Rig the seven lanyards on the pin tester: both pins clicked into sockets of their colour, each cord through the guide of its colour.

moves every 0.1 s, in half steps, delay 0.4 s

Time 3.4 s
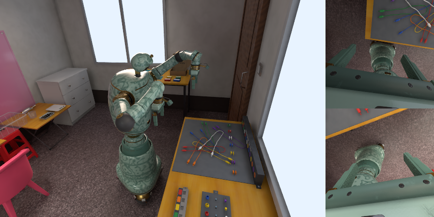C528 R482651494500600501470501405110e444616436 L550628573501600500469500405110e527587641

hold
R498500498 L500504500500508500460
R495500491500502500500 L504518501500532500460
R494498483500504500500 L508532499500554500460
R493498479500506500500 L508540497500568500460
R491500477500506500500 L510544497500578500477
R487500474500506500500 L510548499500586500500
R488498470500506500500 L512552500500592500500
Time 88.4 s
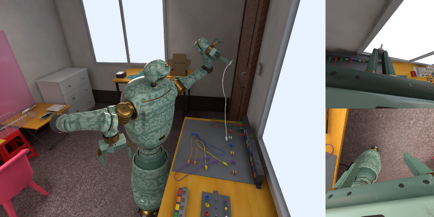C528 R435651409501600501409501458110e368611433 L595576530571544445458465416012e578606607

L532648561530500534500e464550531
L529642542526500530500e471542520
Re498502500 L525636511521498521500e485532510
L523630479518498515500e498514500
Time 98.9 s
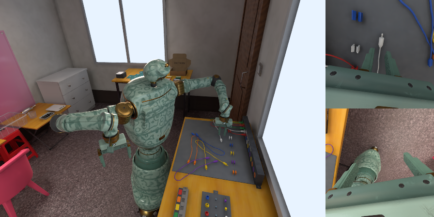C528 R435651409501600501409501458110e368611433 L593703514500600500402500519026e591624585

hold
hold
hold
L500526502
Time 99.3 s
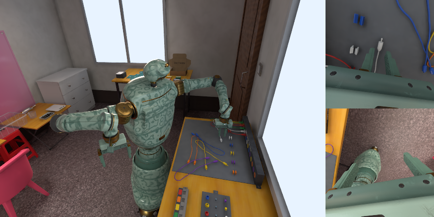C528 R435651409501600501409501458110e368611433 L593703513500600500401500515026e592623582

L500550502500498500500
L500548502
L500532502498500500500e501510490
L500514500
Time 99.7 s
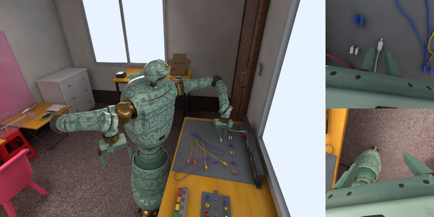C528 R435651409501600501409501458110e368611433 L593703513500600500401500515026e592623582

hold
hold
L500500502500500500474
hold
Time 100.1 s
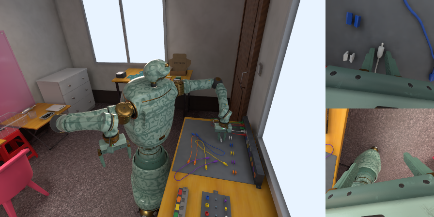C528 R435651409501600501409501458110e368611433 L593712514500600500401500514026e592627580

hold
hold
hold
hold
L510472497496500501500
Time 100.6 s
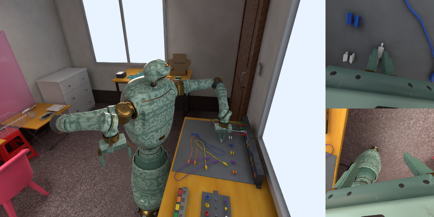C528 R435651409501600501409501458110e368611433 L593713514500600500401500514012e592627580

L525448495490502503500
L541458493477506505500
L556482491465510507500
L562496492458512509500
L560498492457512506500
L537496495471506502500
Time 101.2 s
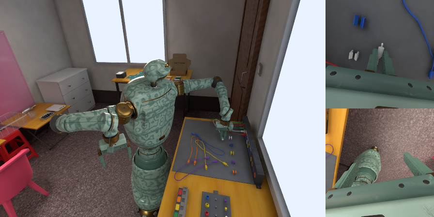C528 R435651409501600501409501458110e368611433 L595707513499600496401500515012e592625583

L514498500490502501500
hold
L500500500500500500500
L500502500
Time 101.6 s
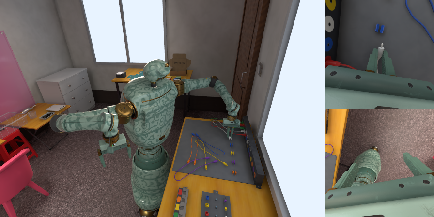C528 R435651409501600501409501458110e368611433 L607705511492595469403499524012e588629593

L498514498
L497528494
L499530494
L500522498
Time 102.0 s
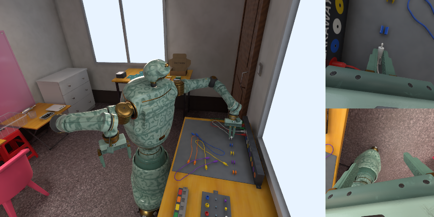C528 R435651409501600501409501458110e368611433 L609705511491593465403500524012e588629594

L500510502
L500502500500496500500
L508500487502482498500
L518498474506464499500
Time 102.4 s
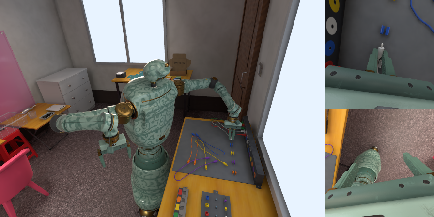C528 R435651409501600501409501458110e368611433 L609709510491593465403500524012e589631592

L527492465512438500500e516482456
L531486464516416500500
L531482468520408505500
L528482475521406509500
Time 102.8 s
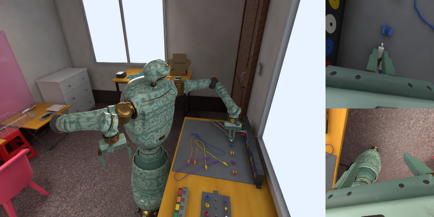C528 R435651409501600501409501458110e368611433 L610711509493593465402500519012e589631591

L525484481518404513500e510474423
L522484485517402512500e506476426
L519488490514406514500e500478437
L515494496510414515500
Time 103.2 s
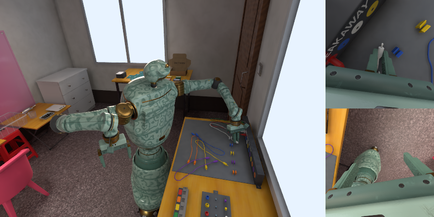C528 R435651409501600501409501458110e368611433 L616709502508597477407499464012e593627579

L508496497505446511500
hold
L500498500
hold
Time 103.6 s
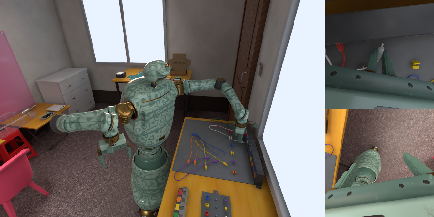C528 R435651409501600501409501458110e368611433 L621706499508600496453500412012e594622564

hold
L508498499
L517498496
L523498493
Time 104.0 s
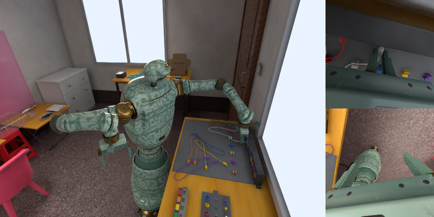C528 R435651409501600501409501458110e368611433 L622705498504600499475500403012e594622560

L525500493498500498500
L525498493499500494500
L527498494
L525498493497498494500
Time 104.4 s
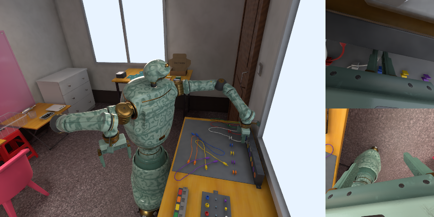C528 R435651409501600501409501458110e368611433 L625705497504600499475500403012e594622559

L519498494
L517498494497500494500
hold
L517498496
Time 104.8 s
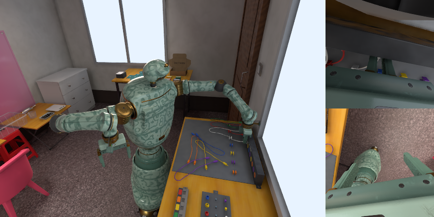C528 R435651409501600501409501458110e368611433 L627705497504600500475500403012e594623557

L506498499499500496500
L498498502500500500500
L496498501
hold
hold
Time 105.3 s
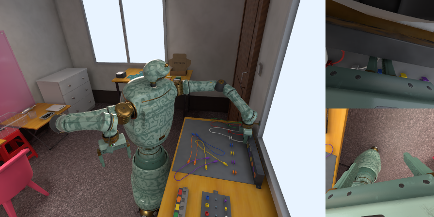C528 R435651409501600501409501458110e368611433 L627705497504600499475500403012e594624557

L498498500
hold
L498498502
hold
L498498502500500500511
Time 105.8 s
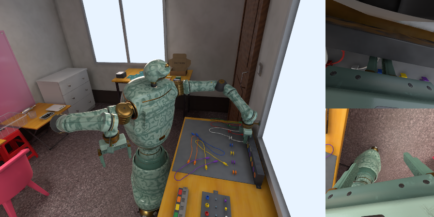C528 R435651409501600501409501458110e368611433 L627705497504600499475500403012e594623558

hold
hold
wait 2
L498490502
L496478501
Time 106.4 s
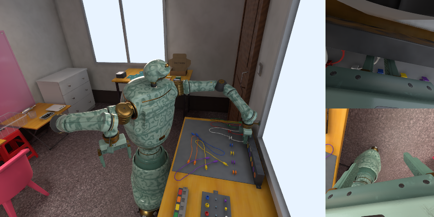C528 R435651409501600501409501458110e368611433 L627705497504600499475500403023e594623558

L475462509500514500497
L449450517500530502500
L443460521502544502500
L447482519502556500500
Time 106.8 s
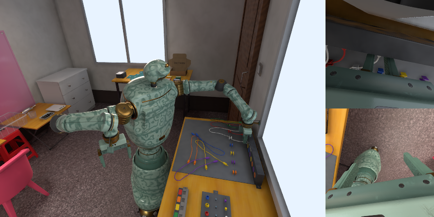C528 R435651409501600501409501458110e368611433 L627704497504600499475500403023e594623558

L455498516502566500500
L460500515504572503500
L462500513504578503500
L466502512502584500500e500506518
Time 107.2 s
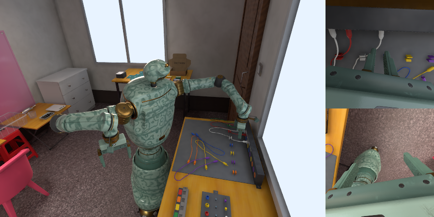C528 R435651409501600501409501458110e368611433 L617696500504600499452501412020e594618566

L468502512502592500500e498502516
L470502512504596503500e498506514
L472500510502600502500
L472504510502604500500
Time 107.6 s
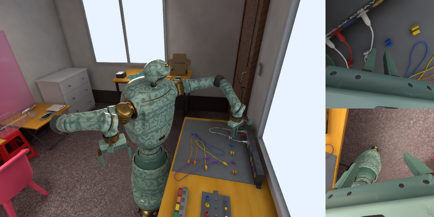C528 R435651409501600501409501458110e368611433 L609696503503600499413502451020e593620572

L475502509502606500500
L472502510502608500500
L472504510502612502500
L470504510502612502500
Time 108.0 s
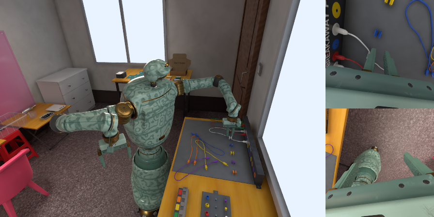C528 R435651409501600501409501458110e368611433 L602696505502600499402502522020e593621575

L468504512502610500500e498508512
L466504514500610500500e498504514
L464504513500608502500
L462506513502606502500
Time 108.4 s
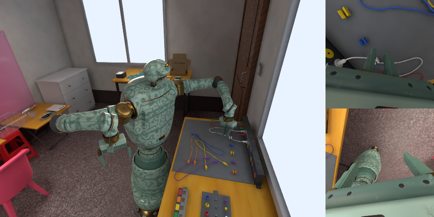C528 R435651409501600501409501458110e368611433 L596697507501600500450501587020e593625578

L456506514502604502500
L449508517500602502500
L441512522500598502500
L432520525500594502500
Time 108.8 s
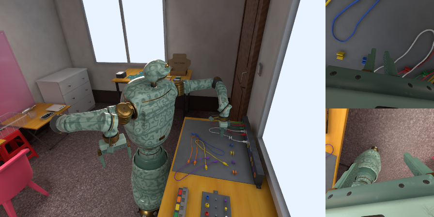C528 R435651409501600501409501458110e368611433 L589698510501600500529500596020e592627581

L449516517500564502500
L479506507500524500500
L496500501500504500500
hold
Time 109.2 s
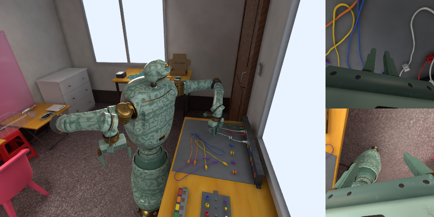C528 R435651409501600501409501458110e368611433 L577701514500600500587499550020e592630583

hold
B493500500
B479499499
B464497499
B454496498
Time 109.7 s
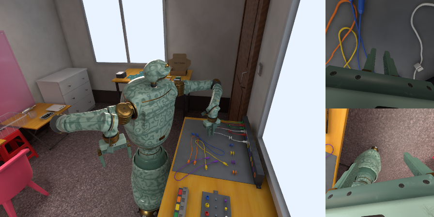C528 R435651409501600501409501458110e368611433 L572703515500600500595500532020e591632584

B452496498
B460497499
B474498500
hold
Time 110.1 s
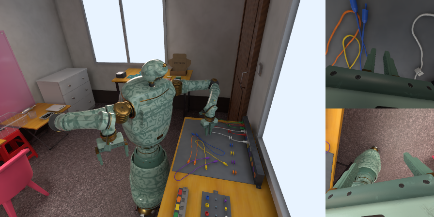C528 R429651414501600501409501458110e362611439 L567703520500600500595500532020e585632589

hold
hold
hold
hold
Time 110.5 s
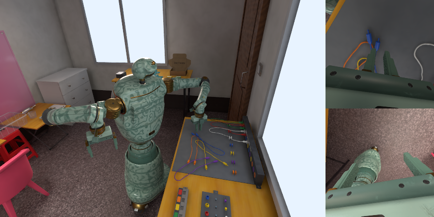C528 R414651426501600501409501458110e348611450 L553702532501600500595499532020e572632600

hold
hold
L499520494500498500500
L497538490500496500500
